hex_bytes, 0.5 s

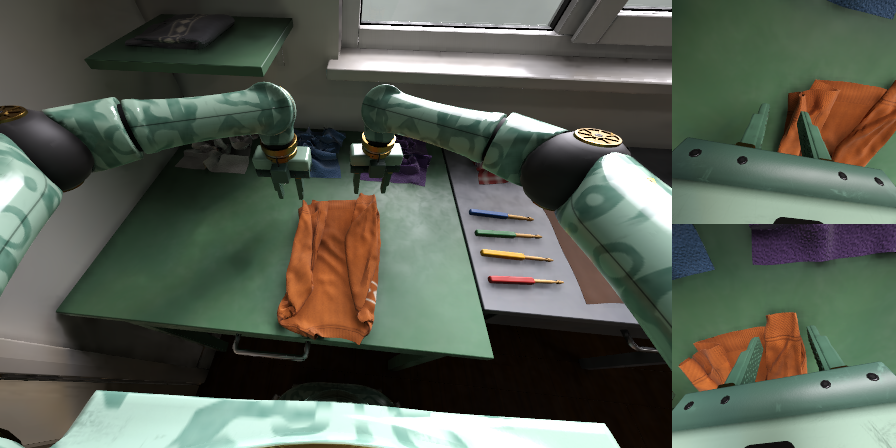R 87 445 426, 0 100 0, 100 0 2, 59. L -108 425 389, 1 100 0, 100 -1 -6, 37. Base. Head 3 55. Camera 1262, 0 82 57, 100 0 0

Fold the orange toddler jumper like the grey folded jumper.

8337DE8167FA80F8ED70C812833808800800800A9A800800800800800
